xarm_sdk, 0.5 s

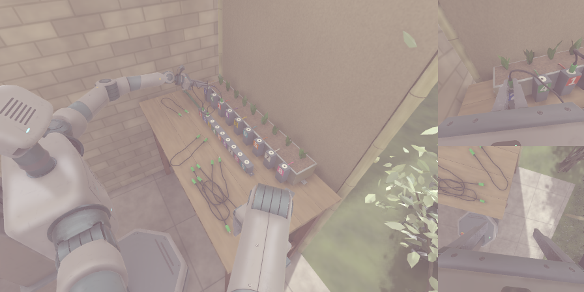R 405 -447 260, 0 0 -100, 0 -100 0, 128. L 888 530 120, 88 -21 -42, -24 -97 -1, 12. Base. Camera 219 -554 885, 40 56 -73, 81 -59 -1
right.set_servo_cartesian([404.8, -446.6, 259.5, -179.8, 0.0, 0.1])
right.set_gripper_position(850)
left.set_servo_cartesian([887.8, 529.8, 120.1, -178.7, -65.2, -15.1])
left.set_gripper_position(82)
base.move(0.0, 0.0, 0.0)

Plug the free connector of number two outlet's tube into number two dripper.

right.set_servo_cartesian([407.5, -444.4, 259.8, -179.9, 0.1, 0.1])
left.set_servo_cartesian([888.9, 530.8, 120.9, -179.0, -65.1, -14.9])
left.set_gripper_position(202)
base.move(-0.1, 0.0, 0.0)
